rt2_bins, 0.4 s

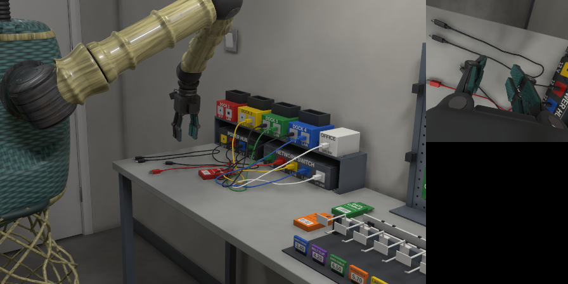R 677 104 892, 2 15 -99, 99 -11 0, 50. Base. Camera -366 -1544 1413, 56 79 -27, 82 -58 0

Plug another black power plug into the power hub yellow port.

0 101 137 126 127 126 224 141 128 128 128
